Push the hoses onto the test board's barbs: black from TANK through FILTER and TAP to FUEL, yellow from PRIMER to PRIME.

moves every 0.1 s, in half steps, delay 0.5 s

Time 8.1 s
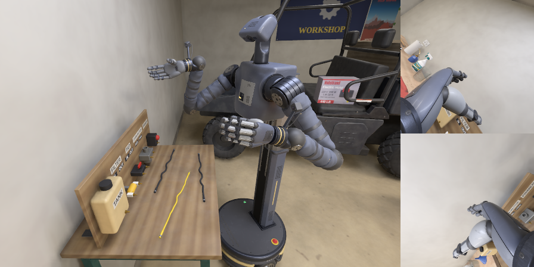C526 R454528481454483413415537538096t515488623i521606624m504606625r487607622l472604602e484599543 L523557384411483542537526589096t515512623i521394624m504394625r487393622l472396602e634617417

hold
B500500494
B500500479
R499500502 B500500461
R498500506 L496500505 B500500449
B500500446
B500500453
B500500468
B500500487
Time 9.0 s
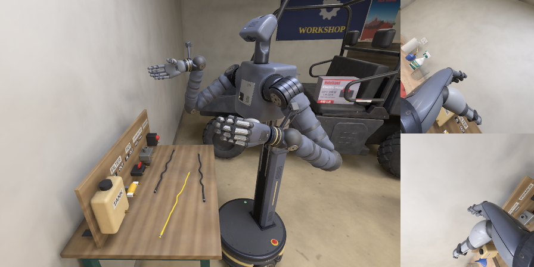C526 R454527486450483415417537541096t515488623i521606624m504606625r487607622l472604602e485599546 L519557386413482546541526588096t515512623i521394624m504394625r487393622l472396602e632617416

R503500492 L505500493
R501500494 L503500494
hold
hold
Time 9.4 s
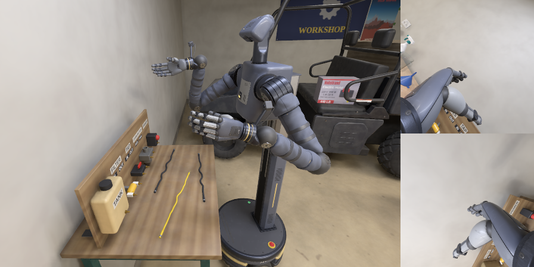C526 R452528508438483423424538553096t515488623i521606624m504606625r487607622l472604602e493599561 L502557399421483558553526580096t515512623i521394624m504394625r487393622l472396602e618617410

hold
hold
hold
hold
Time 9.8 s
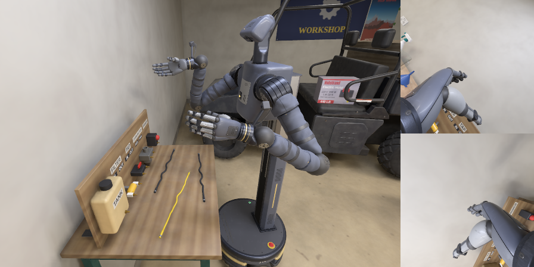C526 R453528508437483424424537554096t515488623i521606624m504606625r487607622l472604602e494599563 L501557399421483559554526580096t515512623i521394624m504394625r487393622l472396602e616617409

Li499500500m500508500r500503501
Li497500500m500530494r500525500l501510505
Li495500500m501553474r501555484l504540505
Li495500500m502552453r502560458l507563484
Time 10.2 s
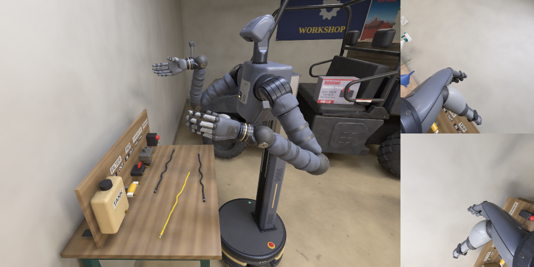C526 R453528508437483424424537554096t515488623i521606624m504606625r487607622l472604602e494599563 L501557399421483559554526580096t515512623i521394624m504394625r487393622l472396602e616617409

Lm502532456r503540445l506553458
Lr501514460l503526456
Lr501502483l501504471
Lr500500496
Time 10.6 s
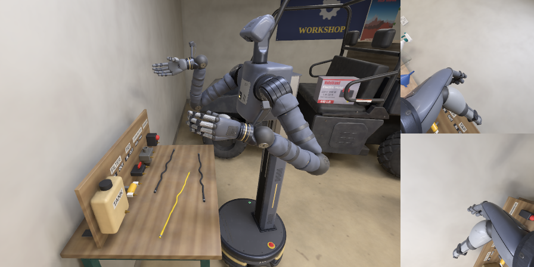C526 R453528508437483424424537554096t515488623i521606624m504606625r487607622l472604602e494599563 L501557399421483559554526580093t515512623i519394624m504413623r487408623l472401605e616617409

hold
R500502500t500503501i500497501m500497500r500497500l500498501 L500500502t500497501i500508502r500500499l500500498
R498512500504496498500t500511501i500489501m500488500r500488500l500491504 L495506509498502498500t500489502i500516500
R498526500508490499500t500512501i500489501m500488500r500488500 L488512521494502495500t500489501i500516497
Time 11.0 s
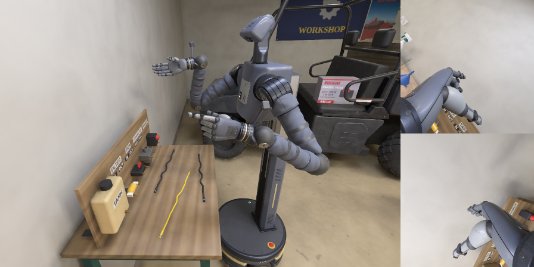C526 R453528508437483424424537554096t515488623i521606624m504606625r487607622l472604602e494599563 L501557399421483559554526580072t515512623i515395624m506456576r490460568l479461567e616617409

R496554502515480496500t500512500i500488500m500488500r500489500 L473524541489504493500t500488501i500512493
R494582503523470495500t500511500i500489500m500488500r500488500l501494503e548544572 L461536564483508488500t500491497i501513483
R493606507529464493500t500512500i500489500m500488500r500488500l501487503e564544596 L453548581480510484500t500490492i501511486
R496620514531460491500t500514500i500489500m500488500r500488500l501480503e575536605 L449556593476512479500t500489484i501510490
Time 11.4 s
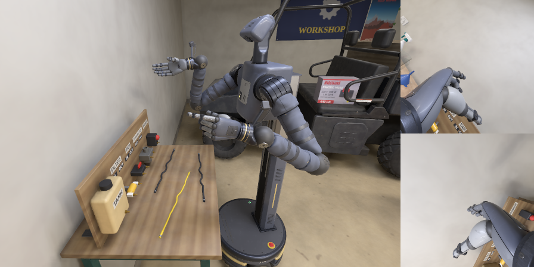C526 R453528508438483424424537554096t515489623i521604625m504605625r487605622l472603603e494599563 L501558400421483559554526580068t515511623i515399625m506456575r490460566l479461560e616617409

R502624518533458492500t500512500i500489500m500488500r500488500l500485501 L451562597474512479500t500490484i501509497
R507624523533458492500t500510500i500488500m500488500r500488500l500489500 L455568596472512479500t501489489i501511500
R511622527531458491500t500509500i500488500m500488500r500488500l500490500 L461572596470514477500t501488495i500505500
R512618534531460491500t500509500i500489500m500489500r500490500l500496500 L467574597470514477500t501489498i500505500
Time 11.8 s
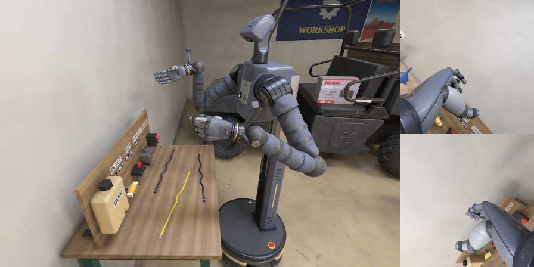C526 R452542507452496413417533545068t515505624i521588626m504588625r488589622l472594607e501606572 L494564410423494564560529575043t515496624i516420613m506456575r490460566l478461560e613619409

R514616540531462491500t500509500i500494500m500495500r500495500l500496500 L473576598470514477500t500494499i500502499m500500499
R515616546531462493500t500503500i500496500m500496500r500497500l500497500 L479578598471514475500t500495498i502510496m500500497r500500498l501499498
R518614552529462493500t500501500m500499500l500497500 L485580597469516474500t500501500i500501500m500500499r500500499l501500500
R520610559529462493500t500506498i500495499m500497499 L493582596469516474500t501499501m500500501r500499500
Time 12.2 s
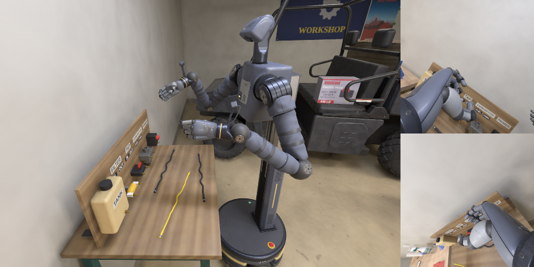C526 R454570511481521404408530525040t515519624i521574626m504574625r488574622l473574609e517611594 L484579432430519569571532563023t516482607i517432608m506456575r490460566l478461560e602625412

R517606562529464493500t500502500i500499500m500499500r500499500 L502584593467516474500t501499500i500500501m500500501r500500501
R517604564529466493500i500501500 L510584592467516474500t501489496i502510495m500500498r500500498l500500498
R515600562525468495500i500502500m500501500 L518582591467516474500t500498500i500499500m500500501r500500501l500499500
R512590558521472494500 L526582587467516472500m500500501l500499500
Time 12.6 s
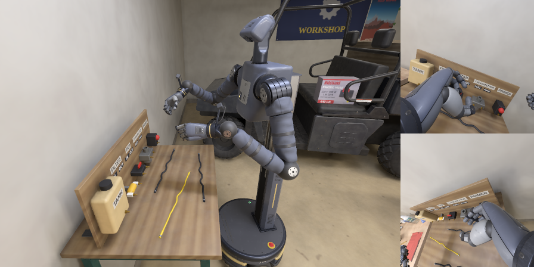C526 R458597521510543410405532504024t515527625i521565626m504566625r488566622l473568610e529607610 L479597453444545569583531547011t517473605i518438606m506456573r490460565l479461559e593629417

R509578541517480496500 L539582585465518472500r500500501l500500501e469506523
R505562525510488499500 L545582582465518472500e465502510
R505542511506494501500 L547580570469516474500e460498498
R502524502 L544574559474514479500e470500503
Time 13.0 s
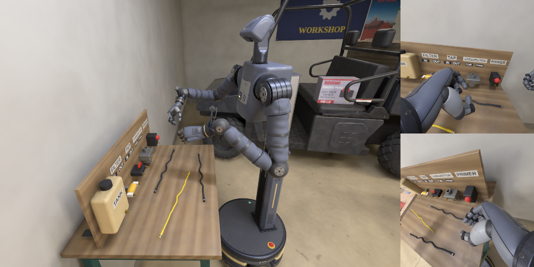C526 R463620535535558427409538487020t515529624i521564625m504564625r488565622l473568610e534601618 L481617473463571560592523530004t518468604i519442605m506456573r490460565l479461559e585633425

R500512500 L534566540482510484500e489502509
L521552525489506491500
L509536509494502495500
R500498498 L504522502
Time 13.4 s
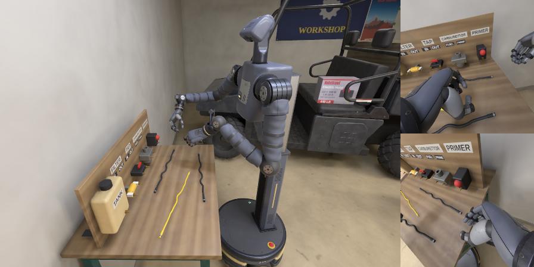C526 R465636543546564438412542479021t515529624i521565625m504565625r488565622l473568610e535601618 L490636491486590542599509514010t517471606i518435607m506457574r490460566l479461560e579634431

L500510500
hold
hold
hold
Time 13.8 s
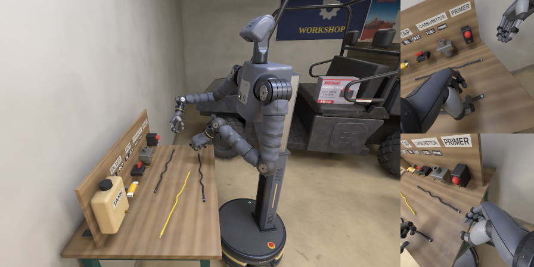C526 R465639544546564438412542479021t515529624i521565625m504565625r488565622l473568610e535602618 L497649499497595531600501507010t517471606i518435607m506457574r490460566l479461560e576634432

Le488496485
Le461488455
Le439478435
Le429472434
Le428468440
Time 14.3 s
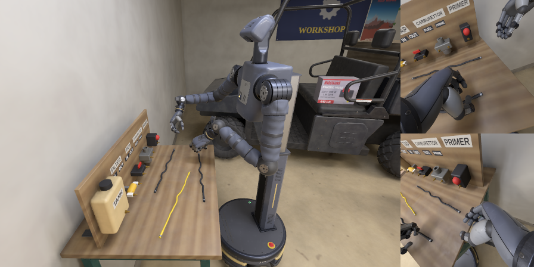C526 R465639544545564439412542479021t515529624i521565625m504565625r488565622l473568610e535602618 L497651499498595531600500507010t517471606i518435607m506457574r490460566l479461560e577635432

Le428462446
Le429458452
Le428454458
Le430452464
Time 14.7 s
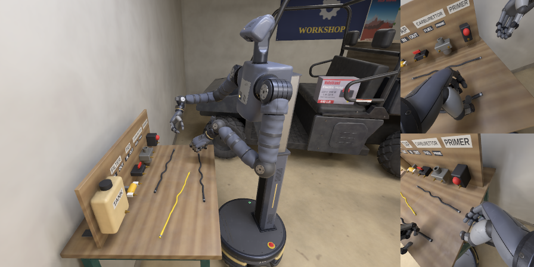C526 R465638544545564438412542479021t515529624i521565625m504565625r488565622l473568610e535602618 L497651499497595531600500507010t517471606i518435607m506457574r490460566l479461560e569632424

Le431448470
Le432444476
Le434442482
Le435440489
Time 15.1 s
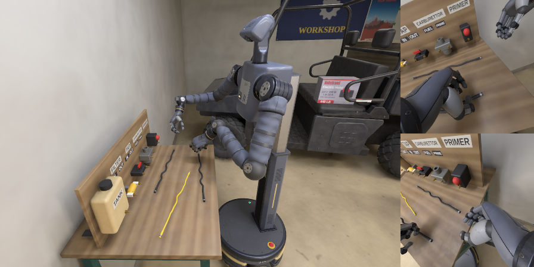C526 R465638544545564438412542479021t515529624i521565625m504565625r488565622l473568610e535602618 L497651499497595531600501507010t517471606i518435607m506457574r490460566l479461560e554624412

Le434438493
Le436436499
Le439432505
Le455446507
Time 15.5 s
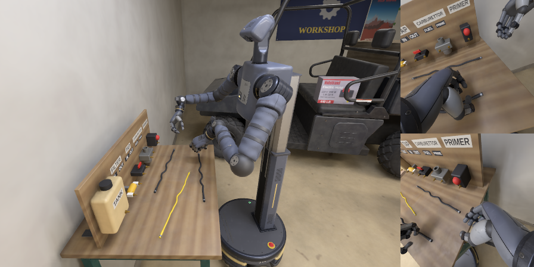C526 R465638543545564438412542479021t515529624i521565625m504565625r488565622l473568610e535602618 L497651499497595531600500507010t517471606i518435607m506457574r490460566l479461560e539613406

hold
L500500500
hold
hold
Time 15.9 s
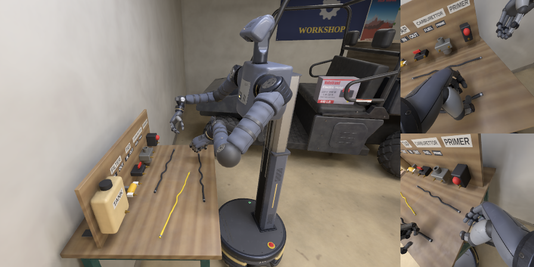C526 R465639543545564438412542479021t515529624i521565625m504565625r488565622l473568610e535602618 L497651499498595531600500507010t517471606i518435607m506457574r490460566l479461560e525600404

L500516500500502500500
L502534502
L502544502
L502544504e505518509
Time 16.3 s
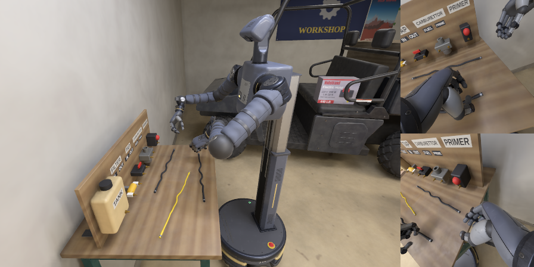C526 R465639544545564438412542479021t515529624i521565625m504565625r488565622l473568610e535602618 L497651499498595531600500507010t517471606i518435607m506457574r490460566l479461560e519593405

L500536504e501512510
L500528504t500496500i500504500
L500520504t500495500
L502512502i500504500
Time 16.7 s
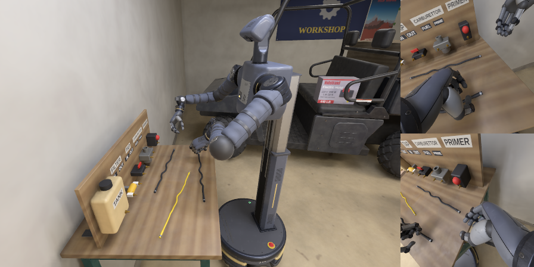C526 R465639544545564438412542479021t515529624i521565625m504565625r488565622l473568610e535602618 L497655499498595531600500506010t517471606i518435607m506457574r490460566l479461560e520595406

L500504500i500504500
Li500504500
L500500500t500499500i500505500
Lt500498500i500505500
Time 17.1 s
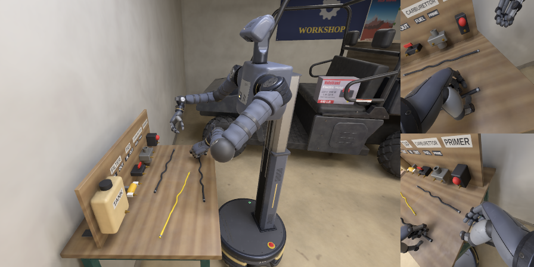C526 R465638543545564438412542479021t515529624i521565625m504565625r488565622l473568610e535602618 L497663500498595531600500506009t517470606i518436607m506457574r490460566l479461560e521598407

Lt500497500i500505500
Lt500497500i500505500
Lt500497500i500504500
Lt501498498i501504498
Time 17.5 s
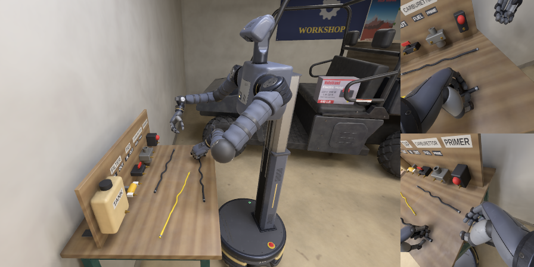C526 R465638543545564438412542479021t515529624i521565625m504565625r488565622l473568610e535602618 L497665500498595531600500506002t517466606i518441608m506457574r490460566l479461560e522599408

Lm500500498r500500499l500500499
L500500500t501496497i501505497r500500498l500500498
L500492500m500500498
L500474496502500500500
